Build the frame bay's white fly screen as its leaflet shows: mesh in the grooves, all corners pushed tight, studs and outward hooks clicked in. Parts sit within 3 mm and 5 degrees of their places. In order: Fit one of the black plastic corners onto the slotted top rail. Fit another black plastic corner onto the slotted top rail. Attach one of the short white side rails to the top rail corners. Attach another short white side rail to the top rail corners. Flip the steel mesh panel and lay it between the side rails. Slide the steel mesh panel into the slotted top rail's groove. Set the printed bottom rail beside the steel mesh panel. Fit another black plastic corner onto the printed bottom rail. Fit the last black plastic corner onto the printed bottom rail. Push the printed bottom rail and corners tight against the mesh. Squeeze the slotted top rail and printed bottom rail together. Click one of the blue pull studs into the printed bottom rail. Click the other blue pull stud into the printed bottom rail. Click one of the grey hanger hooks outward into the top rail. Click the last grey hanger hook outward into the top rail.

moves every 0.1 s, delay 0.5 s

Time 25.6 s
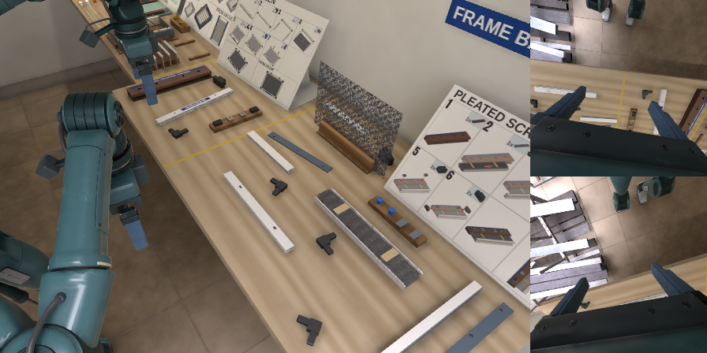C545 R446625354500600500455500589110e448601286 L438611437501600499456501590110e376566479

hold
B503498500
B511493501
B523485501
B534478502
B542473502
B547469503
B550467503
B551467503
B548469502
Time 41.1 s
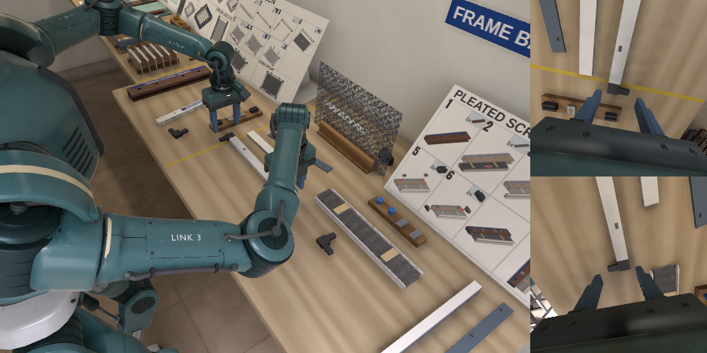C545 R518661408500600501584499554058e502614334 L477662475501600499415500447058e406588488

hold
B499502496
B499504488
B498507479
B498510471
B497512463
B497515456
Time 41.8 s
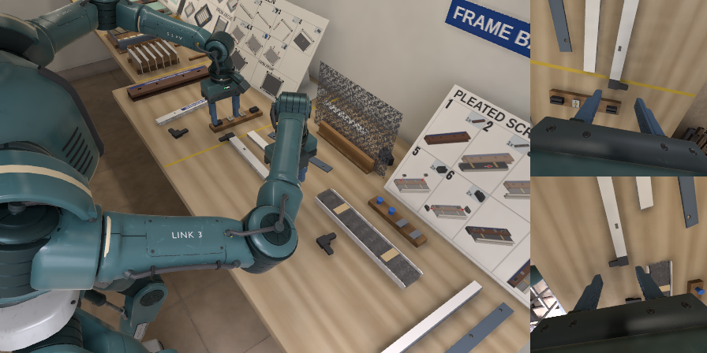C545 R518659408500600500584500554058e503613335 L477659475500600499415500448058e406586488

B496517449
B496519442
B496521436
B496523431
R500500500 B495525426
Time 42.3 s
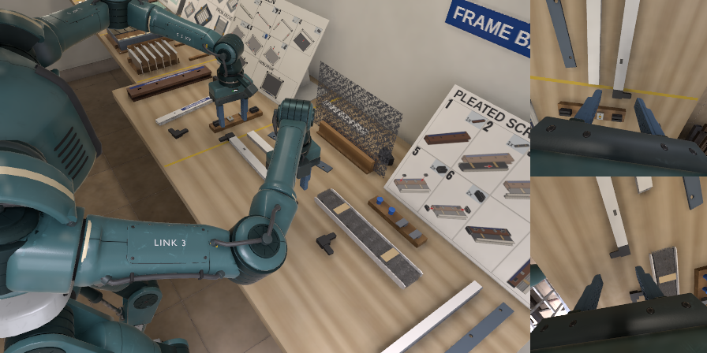C545 R519659401500600500589500546058e498613329 L485659470500600499411500455058e414586490

B495526423
B495527420
B495527418
B495528417
B495528417
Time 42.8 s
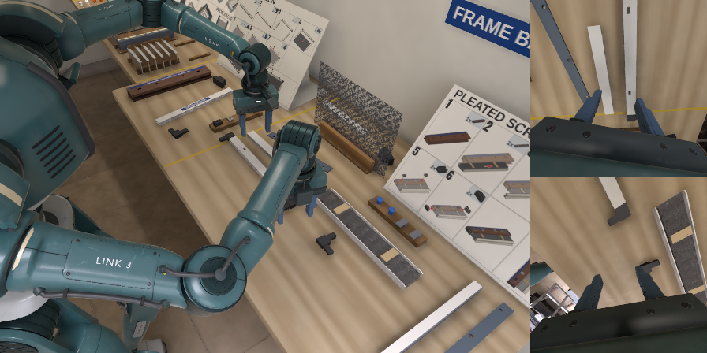C545 R520659381500600500597500526058e483613316 L501659457500600499403500476058e437586492

B495527418
B495527419
B495526422
B495525425
B496523429
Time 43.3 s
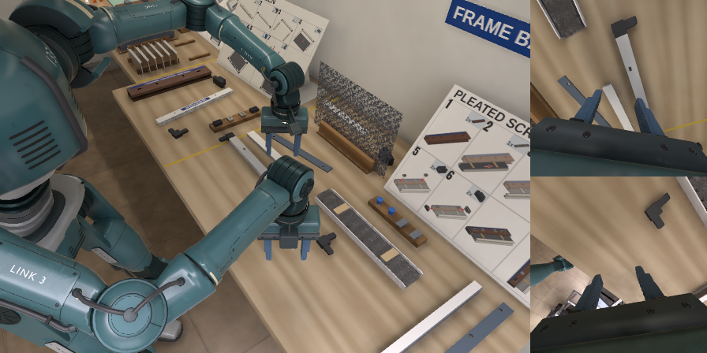C545 R512659354500600500600500493058e453613304 L519659431499600499400499509058e473586484

B496522434
B496520440
B496518447
B497515454
B497513461
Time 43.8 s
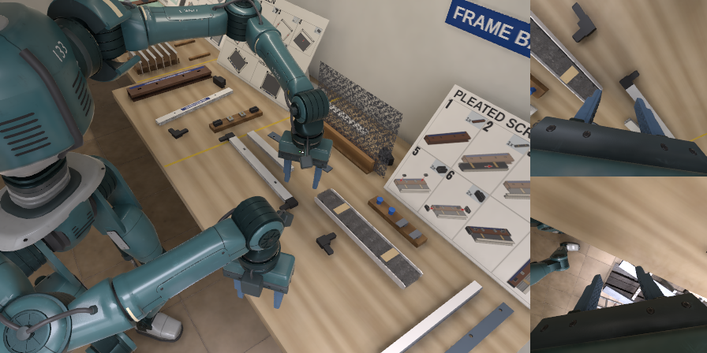C545 R498659333500600500593500464058e427613302 L528659405499600499407499538058e498586469

B497510468
B498508476
B499505485
hold
hold
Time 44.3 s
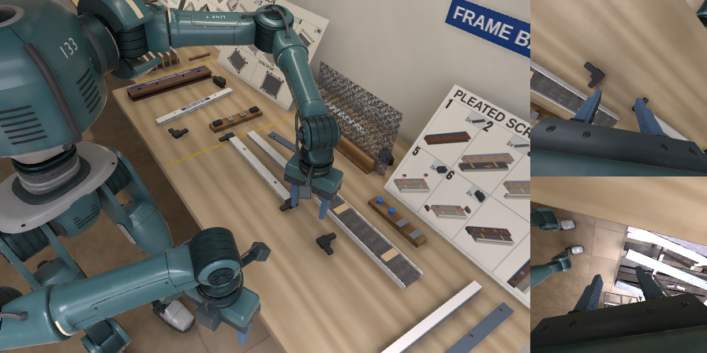C545 R485659321500600500584500446058e411613304 L529659385499600500417500556058e512586455

hold
hold
L499498509500497500482
L498495522500493500500
L496490540500488500500
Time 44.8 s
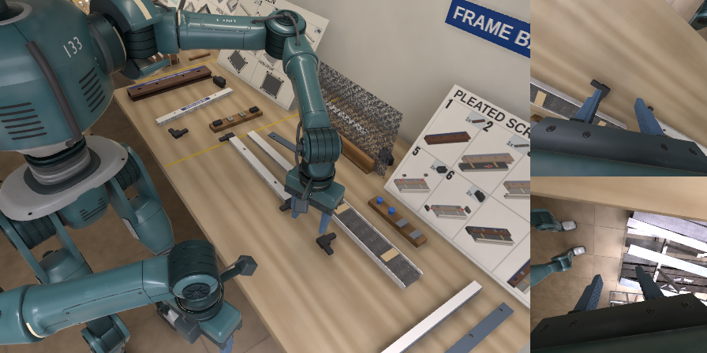C545 R481659317500600500580500440058e407613306 L529659379499600500421500561058e515586451

L495486555500483500500
L494484564500480500500
L493483567500479500500
L493483568500478500500
L493483568501478500500
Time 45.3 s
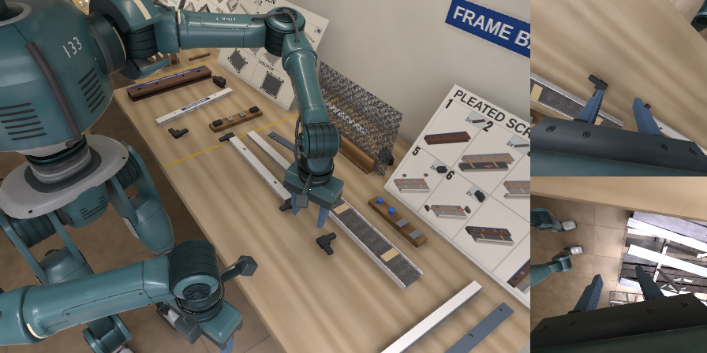C545 R481659317500600500580500441058e407613306 L528657385499600499417500555044e514585461

L493483568501478501500
L493483568501479501500
L493483569501479500500
L493484569501478500500e446505535
L493483568500478500500e447507528
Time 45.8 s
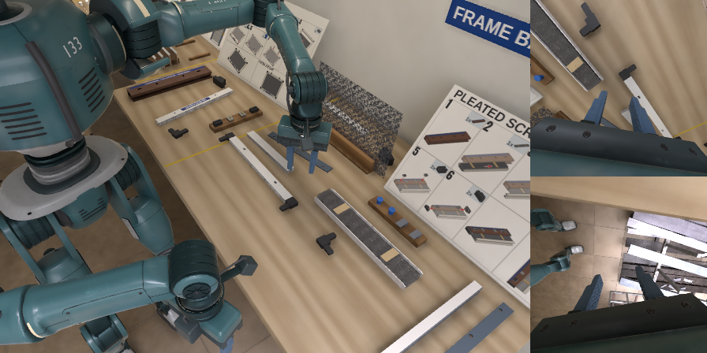C545 R481659317500600500580500441058e407613306 L526649420500600498402501520040e499583494

L493484568500479501500e449509522
L496484569501479501500
L502485567501480500500
L515488561501485500500e485501504
L530492553501490500500e508500498
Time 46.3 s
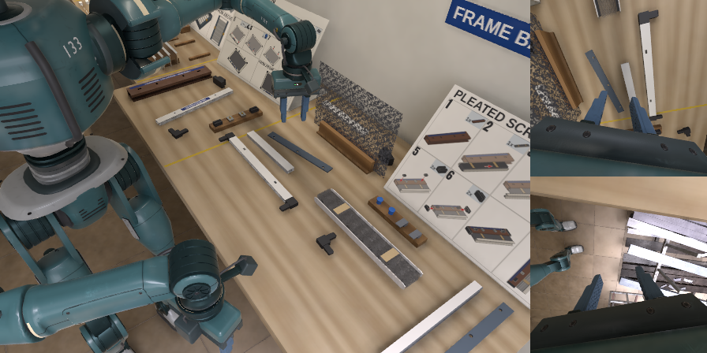C545 R481659317500600500580500441058e407613306 L523640457501600499402500480040e471584516

L543496542501495500500e526497493
L549499534e536495489
L551500530501500500500e541494485
L551501529e544494480
L544502524e540495480
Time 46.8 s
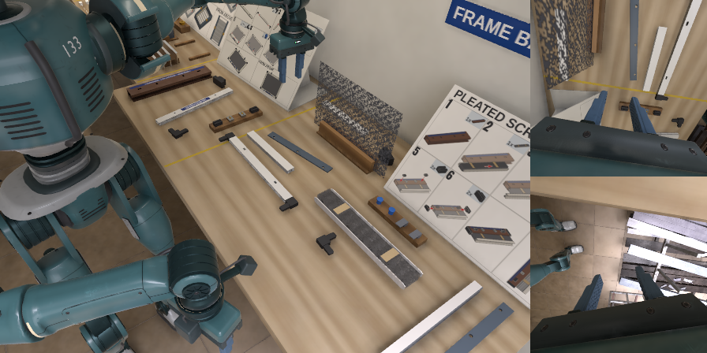C545 R481659317500600500580500441058e407613306 L526632491501600499414500449040e459586521

L535505519
L521516511
L510526504
L504535501
L502540500
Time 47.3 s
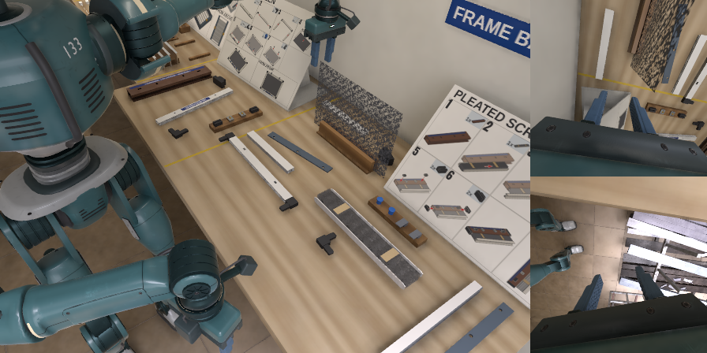C545 R481659317500600500580500441058e407613306 L550632507500600499416499446040e475584514

L500542500
L500541500
L500540500
L500537500
L500528500
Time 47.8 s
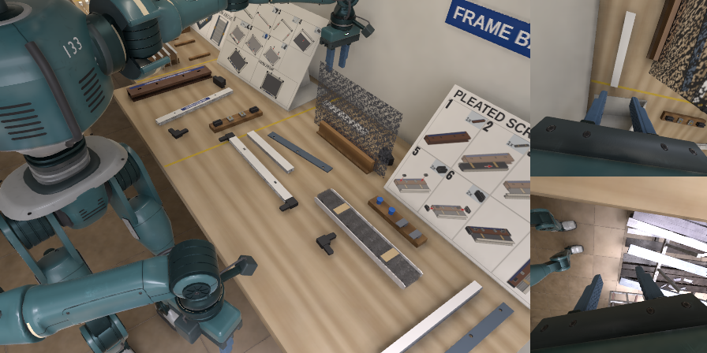C545 R481659317500600500580500441058e407613306 L560644512500600499416500446040e485583508

L500517500
L500508501
hold
hold
hold
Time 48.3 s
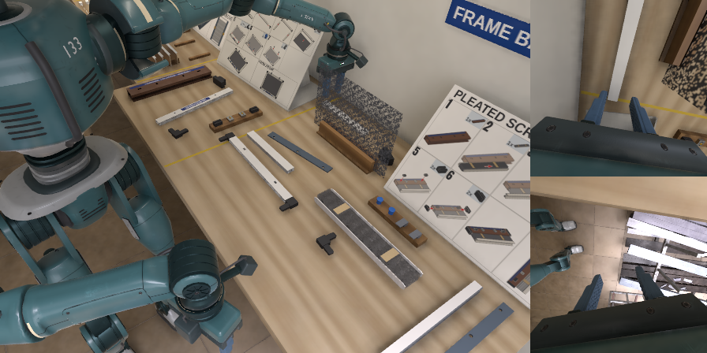C545 R481659317500600500580500441058e407613306 L560666512500600500416500446040e490584503

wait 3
L501502501
L502505502
L502509503500501500500
L502510503
L502512502
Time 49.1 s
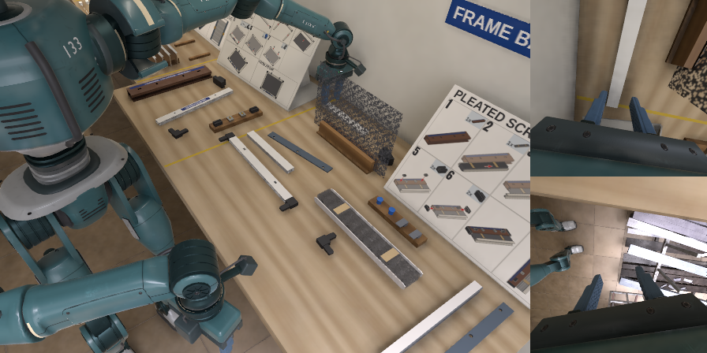C545 R481659317500600500580500441058e407613306 L560669512501600500416500446040e491585503

L501513501
L501511499
L500507500
L500504500
hold
